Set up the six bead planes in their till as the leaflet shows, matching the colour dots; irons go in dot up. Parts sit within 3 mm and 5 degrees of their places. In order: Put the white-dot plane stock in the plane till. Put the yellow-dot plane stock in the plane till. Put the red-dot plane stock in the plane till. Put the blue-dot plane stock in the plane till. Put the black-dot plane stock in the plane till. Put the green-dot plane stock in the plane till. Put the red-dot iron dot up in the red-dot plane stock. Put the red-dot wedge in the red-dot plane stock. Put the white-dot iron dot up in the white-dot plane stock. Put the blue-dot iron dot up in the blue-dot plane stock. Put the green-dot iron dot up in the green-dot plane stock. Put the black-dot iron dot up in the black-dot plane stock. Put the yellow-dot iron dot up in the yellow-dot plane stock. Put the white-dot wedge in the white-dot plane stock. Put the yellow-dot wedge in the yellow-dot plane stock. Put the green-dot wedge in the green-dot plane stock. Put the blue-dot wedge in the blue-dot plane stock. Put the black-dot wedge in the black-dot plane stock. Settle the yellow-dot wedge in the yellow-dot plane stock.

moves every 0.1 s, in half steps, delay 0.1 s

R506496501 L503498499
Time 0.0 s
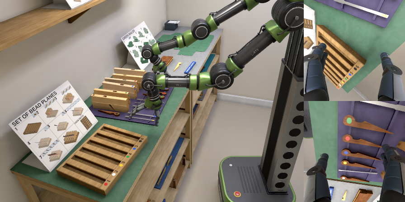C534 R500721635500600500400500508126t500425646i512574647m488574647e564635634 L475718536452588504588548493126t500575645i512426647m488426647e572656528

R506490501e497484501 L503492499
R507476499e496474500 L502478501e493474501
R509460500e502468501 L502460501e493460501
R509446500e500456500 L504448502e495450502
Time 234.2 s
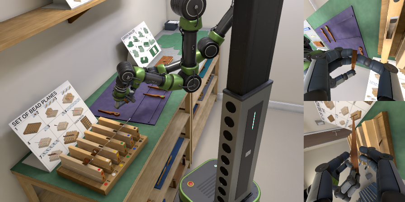C534 R445688548435545439537589526024t500479645i512520647m488520647e569651601 L453689537506582557432545442003t500510628i512490630m488490630e536669546

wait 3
R515492511 L495502487496498498500
R537478534503498499500 L479506463491498496500
R558480561509494495500i500499500m500499500 L469504432480496491500
R566494584521490487500 L469492406468496484500
R564518598532484481500 L473480392459494480500
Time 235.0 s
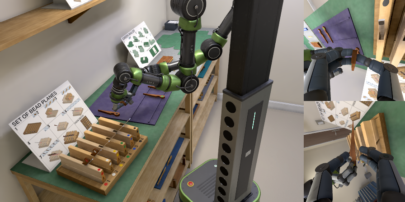C534 R452686555437548440538587530024t500479645i512520647m488520647e579658606 L449691530509586551435543438003t500510628i512490630m488490630e528669542

R559538605539480476500 L476474385453492477500
R556552606543478473500 L476472385451492476500
R554556607545478472500 L477472383450492476500
R554556605548478471500 L477474383450492476500
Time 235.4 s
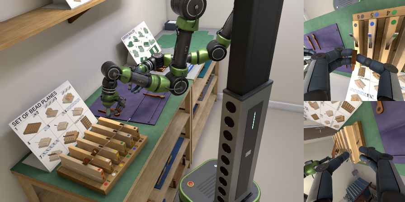C534 R461692571449567446544574550023t500479645i512519647m488519647e583660611 L445687511518594530442534426003t500510628i512490630m488490630e517667538

R554554605548478471500 L477474383450492476500
R555554603546476470500 L478476386451492476500
R554554605546476470500 L480482393453492477500
R555556603546476470500 L482500411462494481500
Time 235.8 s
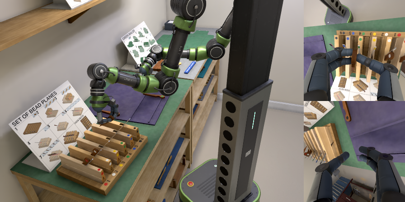C534 R472704593471589465546545576023t500479645i512519647m488519647e582659617 L440683488533594500452517414003t500510628i512490630m488490630e502662532

R553554602545476472500 L489524441473496486500
R554556600545476472500 L495532467
R551558597544476474500 L501524487492500499500
R545562581536480477500 L503508497
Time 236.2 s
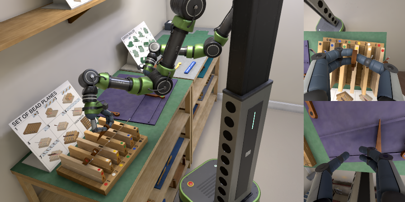C534 R481714612491599488540515590023t500479645i512519647m488519647e579657620 L438686477541590488455508411003t500510628i512490630m488490630e500661531

R532566556527486483500
R518556530
R509532510508496497500
hold
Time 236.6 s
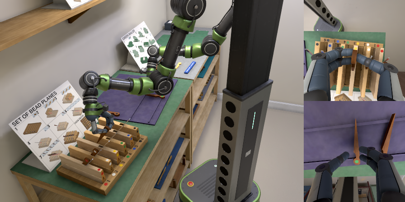C534 R487724621501600502533498594023t500479645i512519647m488519647e576656621 L438687477540590486455507411003t500510628i512490630m488490630e500661531

hold
hold
hold
R504512502 L512504497
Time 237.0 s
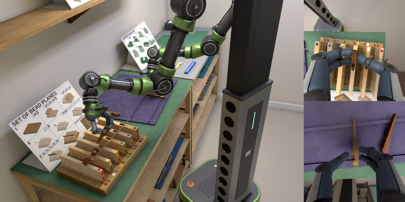C534 R487726622501600504533496594023t500479645i512519647m488519647e576656620 L438687477540590486455507411003t500510628i512490630m488490630e500661531

R505526504498498499500 L521510492
R505534504498496499500 L525514489
R505532504 L522514490
R503526503 L519512491
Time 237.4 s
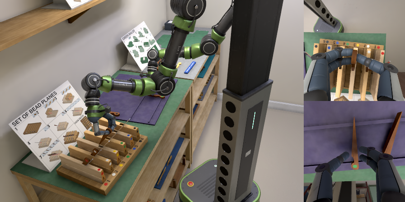C534 R487731622501600503531497595023t500479645i512519647m488519647e575655621 L441689476540591486455507411003t500510628i512490630m488490630e503662532

R504522502500498500500 L515508491
R502520501 L510504491
R504518500 L505502493
L502502495
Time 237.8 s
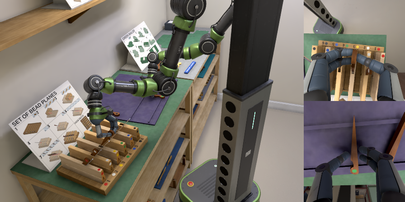C534 R487735623502600503530497595023t500479645i512519647m488519647e573653622 L443691474540591486455507411003t500510628i512490630m488490629e504663532

R502504501 L502502496
L502506501
L503508503
R503498499 L502506505
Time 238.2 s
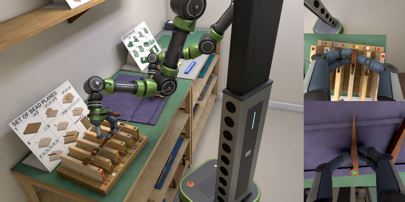C534 R487736623502600503530497595023t500479645i512519647m488519647e573653622 L442692474540591486455507411003t500510628i512490630m488490629e504663532

hold
hold
hold
Rt500503501i500496500m500495500 L497510503t500491495i500509495
Rt500504501i500495500m500494500 L488522508t500493497i500507497m500507497
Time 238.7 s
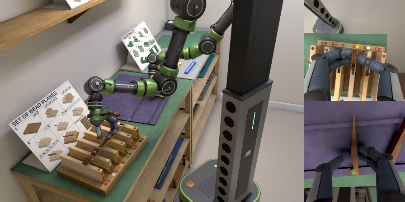C534 R487736623502600503530497595023t500479645i512519647m488519647e573653622 L442692475540590486455507411003t500510628i512490630m488490629e504663532

Rt500504500i500495500m500494499 L476536514t500495498i500505497m500505497
Rt500506500i500495500m500494500 L470544518497502501500t500496499i500505498m500504498
Rt500506500i500495500m500494500 L465550520t500497499i500504498
Rt500501500i500499500m500499500 L464552521497504503500m500503499
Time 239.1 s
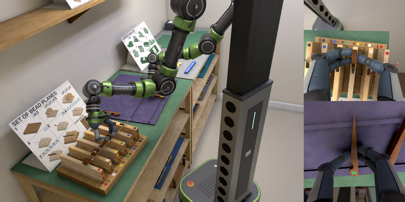C534 R487736623502600503530497595013t500483646i512514647m488514647e573653622 L438699477540590485454506411004t500511630i512490630m488490630e502662533

Rt500504498i500497499m500496498 L468546519i500503498
Rt500505497i500496498m500496497 L473538517t500497499m500502499
Rt500507497i500495498m500494498 L482530512
L488522508t500498499
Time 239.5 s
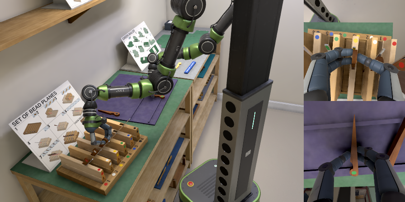C534 R487736623502600503530497595012t500484646i512513647m488513647e573653622 L431707480540590483453504412005t500512630i512490630m488489630e499661533

L493516506i500502500
L496512505
hold
hold
